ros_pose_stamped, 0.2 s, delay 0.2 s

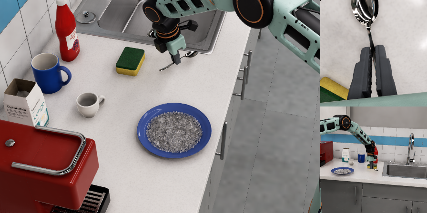R 155 -701 24, -22 1 -98, -9 100 3, 6. Camera 766 356 1074, -32 -63 -71, -88 48 -2
pose: {position: {x: 0.1548, y: -0.7012, z: 0.0235}, orientation: {x: 0.048, y: -0.993, z: -0.010, w: 0.108}}
gripper: {position: 0.0055}

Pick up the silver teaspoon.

pose: {position: {x: 0.1827, y: -0.6288, z: 0.0608}, orientation: {x: 0.168, y: -0.971, z: -0.115, w: 0.124}}
gripper: {position: 0.0000}
